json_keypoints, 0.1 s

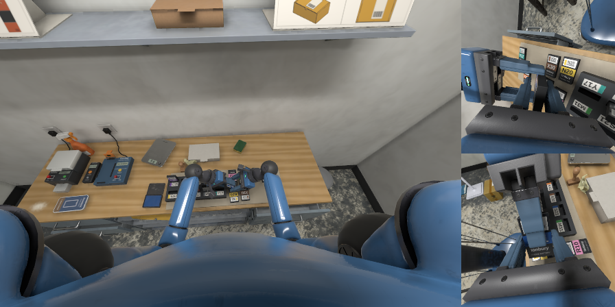R 396 -33 183, 0 71 -71, 100 0 0, 52. L 396 -19 188, 0 -71 -71, 0 71 -71, 29. Base. Camera 100 -4 947, 54 -3 -84, -6 -100 0
{"right": {"points": [396.1, -117.5, 268.3, 359.9, -32.8, 183.5, 431.4, -32.6, 183.4]}, "left": {"points": [396.3, 65.6, 273.1, 396.0, -2.1, 171.0, 395.9, -36.7, 205.8]}, "base": [0.0, 0.0, 0.000]}

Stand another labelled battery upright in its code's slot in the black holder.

{"right": {"points": [396.0, -117.6, 268.5, 361.8, -32.8, 183.7, 429.5, -32.6, 183.6]}, "left": {"points": [396.2, 65.7, 273.2, 396.0, -3.4, 172.6, 395.8, -35.3, 204.6]}, "base": [0.1, -0.1, 0.000]}
